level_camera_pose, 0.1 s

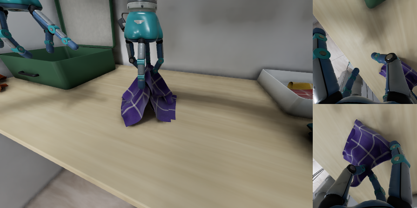R -29 99 296, 0 100 0, 100 0 -4, 0, tips 0 -1 121, 75 0 122, 0 11 121, -75 0 122. L -285 44 298, 0 100 0, 6 0 100, 44, tips 0 29 123, 96 0 108, 0 -29 123, -93 0 111. Base. Head 4 34. Camera 1015, 0 56 83, 100 0 0
R493525324500600500600500496000t500500500i500500500m500500500r500500500 L429511325500600500506500600044t500500500i500500500m500500500r500500500 B500500500 E500500

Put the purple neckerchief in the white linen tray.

R493518324500600500600500496000t500523481m500468473 Lr497500497
